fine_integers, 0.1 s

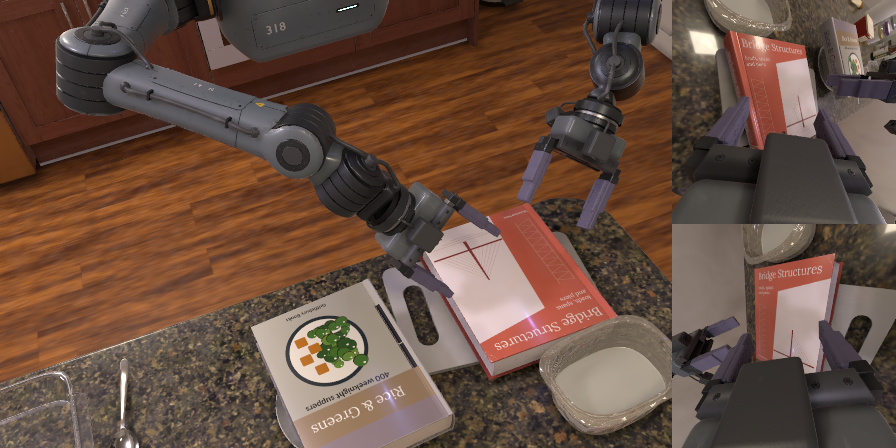R 628 32 134, 27 64 -72, 24 -77 -60, 94. L 595 192 133, 44 -64 -63, -37 -77 52, 94. Base. Camera 1204 -264 889, -68 15 -72, 32 94 -11
62763,3220,13364,-24089,-1722,-4460,9400,59538,19179,13330,23511,-2674,7442,9400,0,0,0

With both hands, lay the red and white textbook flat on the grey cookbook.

62762,3220,12664,-24091,-1726,-4457,9400,59538,19179,12631,23520,-2675,7434,9400,-9,-8,-1
